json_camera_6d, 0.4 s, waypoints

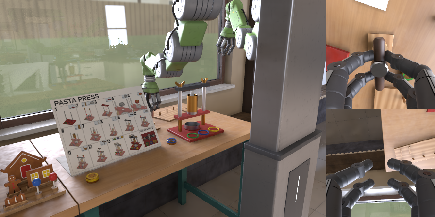R 367 -336 1551, -11 88 47, -83 18 -53, 22, tips 18 -19 146, 18 19 147, -18 19 147, -18 -19 147. L -66 2 1380, 2 96 28, -80 -16 57, 9, tips 18 10 146, 18 -15 146, -18 -14 146, -18 11 145. Base. Camera 509, -2 -96 -28
{"right": {"position": [0.367, -0.336, 1.551], "rotation": [0.544, 0.449, -0.709, -0.832, 0.177, -0.527], "gripper": 0.022, "thumb": [0.018, -0.019, 0.146], "index": [0.018, 0.019, 0.147], "middle": [-0.018, 0.019, 0.147], "ring": [-0.018, -0.019, 0.147]}, "left": {"position": [-0.066, 0.002, 1.380], "rotation": [-0.595, 0.238, -0.767, -0.803, -0.158, 0.574], "gripper": 0.009, "thumb": [0.018, 0.010, 0.146], "index": [0.018, -0.015, 0.146], "middle": [-0.018, -0.014, 0.146], "ring": [-0.018, 0.011, 0.145]}, "base": [0.000, 0.000, 0.000]}

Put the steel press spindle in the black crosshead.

{"right": {"position": [0.367, -0.336, 1.551], "rotation": [0.544, 0.449, -0.709, -0.832, 0.177, -0.526], "gripper": 0.023, "thumb": [0.019, -0.019, 0.146], "index": [0.018, 0.019, 0.147], "middle": [-0.018, 0.019, 0.147], "ring": [-0.018, -0.020, 0.146]}, "left": {"position": [-0.047, -0.050, 1.383], "rotation": [-0.241, 0.279, -0.930, -0.971, -0.056, 0.234], "gripper": 0.000, "thumb": [0.018, -0.021, 0.126], "index": [0.018, 0.030, 0.115], "middle": [-0.018, 0.028, 0.117], "ring": [-0.018, -0.029, 0.117]}, "base": [0.000, 0.000, 0.000]}
